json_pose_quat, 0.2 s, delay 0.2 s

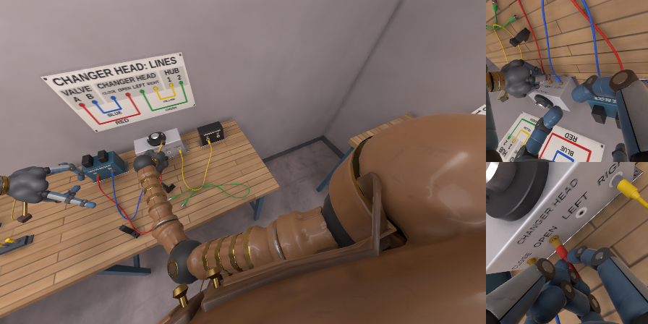R 799 165 56, 66 0 -75, -75 0 -66, 0, tips 0 28 137, 11 3 178, 0 -24 92, -11 3 179. L 677 431 213, 26 -56 -79, -33 72 -61, 26, tips 0 23 163, 146 0 157, 0 -23 163, -141 0 162. Base. Camera 100 -26 809, 52 -26 -81, -44 -90 0
{"right": {"position": [0.799, 0.165, 0.056], "rotation": [0.249, -0.661, 0.662, -0.252], "gripper": 0.000, "thumb": [0.000, 0.028, 0.137], "index": [0.011, 0.003, 0.178], "middle": [0.000, -0.024, 0.092], "ring": [-0.011, 0.003, 0.179]}, "left": {"position": [0.677, 0.431, 0.213], "rotation": [0.072, -0.204, 0.924, -0.317], "gripper": 0.026, "thumb": [0.000, 0.023, 0.163], "index": [0.146, 0.000, 0.157], "middle": [0.000, -0.023, 0.163], "ring": [-0.141, 0.000, 0.162]}, "base": [0.000, 0.000, 0.000]}

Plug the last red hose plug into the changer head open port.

{"right": {"position": [0.812, 0.164, 0.058], "rotation": [0.253, -0.659, 0.661, -0.254], "thumb": [0.000, 0.034, 0.125], "index": [-0.004, -0.002, 0.169], "middle": [0.000, -0.022, 0.103], "ring": [0.001, 0.000, 0.172]}, "left": {"position": [0.678, 0.431, 0.213], "thumb": [0.000, 0.023, 0.162], "index": [0.146, 0.000, 0.158], "ring": [-0.145, 0.000, 0.158]}}
